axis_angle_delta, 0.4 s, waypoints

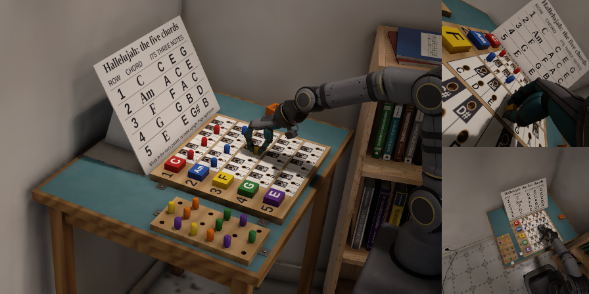R 530 -80 39, 9 -5 -99, 100 0 9, 9, tips 13 29 104, 20 49 105, 5 51 105. Base. Camera 45 1283 918, 34 -78 -52, -90 -43 7

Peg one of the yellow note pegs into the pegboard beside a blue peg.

position: 0.0 0.0 0.2; gripper: 1.3; thumb: 0.0 -0.3 0.0; index: 0.0 0.3 0.0; middle: 0.0 0.2 0.0
base: 0.0 0.0 0.0
